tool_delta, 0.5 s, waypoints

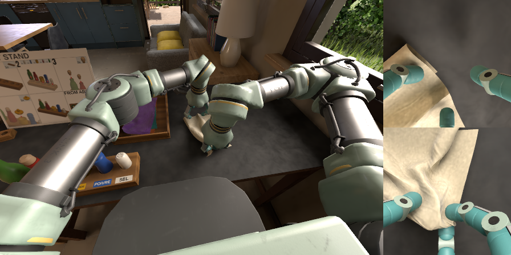R 72 419 284, -3 98 20, 17 21 -96, 21, tips 0 -39 147, 8 2 145, -8 3 146. L 17 450 500, -6 97 22, -28 -23 93, 58, tips 0 37 147, 32 -19 147, -32 -19 146. Base. Head -10 48. Camera 478, 0 75 66, 100 0 0

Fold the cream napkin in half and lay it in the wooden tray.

R500500500500500500485t500500500i497500499m504499498 L499498509500500500499t500500500i500500500m500500500 B500500500 E500500
